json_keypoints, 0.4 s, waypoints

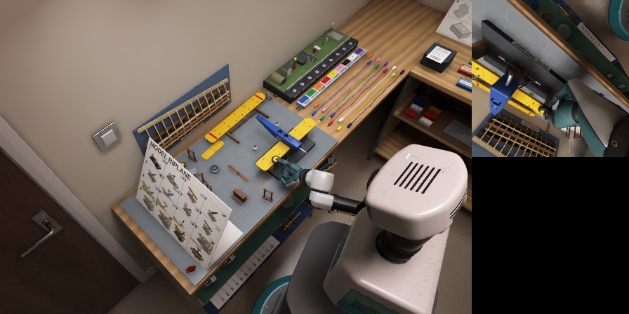R 370 -375 953, 96 -27 1, 1 0 -100, 0, tips 15 38 124, 16 57 125, 7 44 68, -10 40 60, -21 40 54. Base. Camera 126 331 2071, 30 -48 -82, -87 -48 -4
{"arm": {"points": [254.6, -343.2, 952.5, 370.1, -375.5, 963.5, 370.3, -375.4, 943.5], "thumb": [14.7, 37.8, 123.8], "index": [15.9, 57.2, 125.1], "middle": [6.6, 43.7, 68.3], "ring": [-9.8, 40.3, 59.9], "little": [-21.0, 39.9, 54.4]}, "base": [0.0, 0.0, 0.000]}

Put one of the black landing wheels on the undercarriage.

{"arm": {"points": [250.1, -343.4, 952.5, 365.6, -375.7, 963.5, 365.8, -375.6, 943.5], "thumb": [16.5, 53.5, 117.8], "index": [18.7, 41.6, 118.9], "middle": [6.6, 43.7, 64.2], "ring": [-9.7, 41.7, 56.2], "little": [-21.2, 40.9, 52.0]}, "base": [0.2, 0.3, 0.000]}
